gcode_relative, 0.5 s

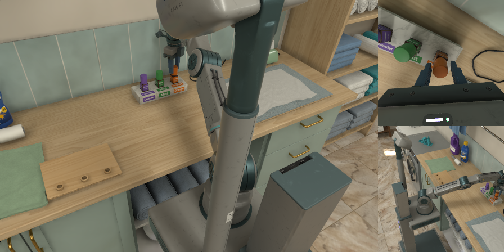R 741 -186 109, 0 0 -100, 49 -87 0, 41. Base. Camera -323 397 778, 64 -41 -64, -51 -86 4

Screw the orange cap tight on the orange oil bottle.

G91 G1 X-0.5 Y-0.5 Z0.7 A-0.1 B0.0 C58.2 S41.5
